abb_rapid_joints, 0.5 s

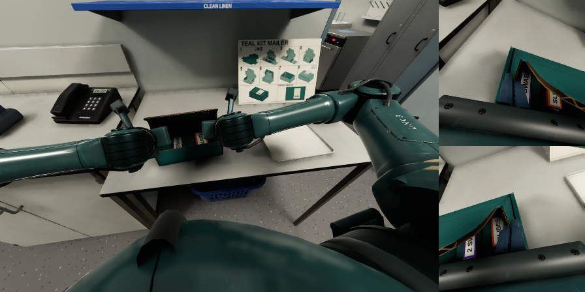R joints 87 41 -94 132 -150 91 99, 476 -125 107, 81 -4 -59, -9 -99 -6, 2. L joints 84 33 -91 127 -150 91 96, 486 73 107, 81 -3 -59, 1 -100 7, 2. Torso joints 307. Base. Head -17 46. Camera 105 -23 416, 67 -20 -72, -29 -96 0
T_ROB_R: MoveAbsJ [86.8,41.0,-94.2,132.0,-149.5,91.3,98.9], vmax, fine, tool0;
T_ROB_R: g_MoveTo 2.1;
T_ROB_L: MoveAbsJ [84.2,32.9,-91.1,126.6,-150.3,90.8,95.9], vmax, fine, tool0;
T_ROB_L: g_MoveTo 2.0;
Set_torso [307.4];
Set_base [0.0,0.0,0.0];
Set_head [-16.7,46.1];

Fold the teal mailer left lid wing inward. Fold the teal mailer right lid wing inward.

T_ROB_R: MoveAbsJ [86.5,41.5,-94.2,131.9,-149.0,90.6,98.9], vmax, fine, tool0;
T_ROB_R: g_MoveTo 0.0;
T_ROB_L: MoveAbsJ [82.7,33.1,-90.3,126.5,-150.3,90.9,95.1], vmax, fine, tool0;
T_ROB_L: g_MoveTo 42.0;
Set_torso [305.4];
Set_base [0.1,-0.1,0.0];
Set_head [-16.5,46.0];
